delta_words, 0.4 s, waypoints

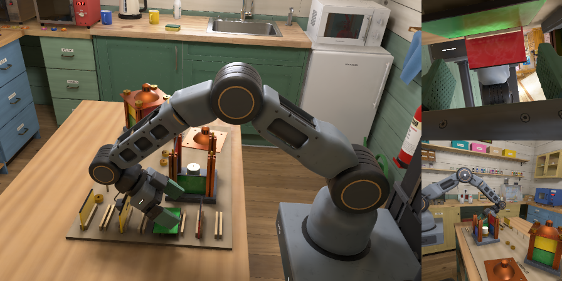R -61 576 637, 79 62 -2, 2 0 100, 94. Base. Camera 649, 3 52 86, 100 -5 0

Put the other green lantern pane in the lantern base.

R down 40 tipaway 0 B500500500
